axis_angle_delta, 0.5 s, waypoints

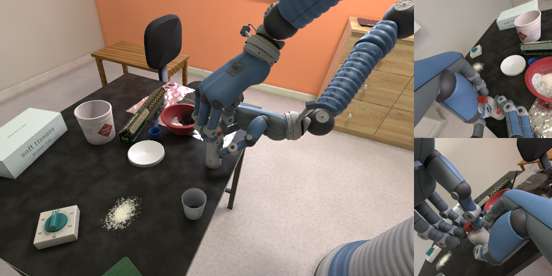R 819 139 80, 44 82 -36, 88 -47 1, 42, tips 27 41 198, 37 109 200, 7 109 199, -22 104 194. L 827 144 142, 0 0 -100, -48 -88 0, 23, tips 27 -50 198, 37 -101 199, 7 -98 199, -22 -98 194. Camera 627 637 551, 32 -70 -64, -89 -46 5

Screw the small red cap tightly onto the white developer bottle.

right position: 0.0 0.0 0.0; gripper: 2.7; thumb: 0.3 2.7 -0.7; index: -0.1 -2.0 -0.6; middle: 0.0 -0.8 -0.3; ring: 0.0 0.1 0.0
left position: 0.1 0.1 0.0; rotation: -0.23 -0.47 -0.85 0.3; gripper: 2.2; thumb: -0.1 0.1 0.0; index: 0.0 0.6 0.1; middle: 0.1 0.1 0.0; ring: 0.0 1.0 0.0
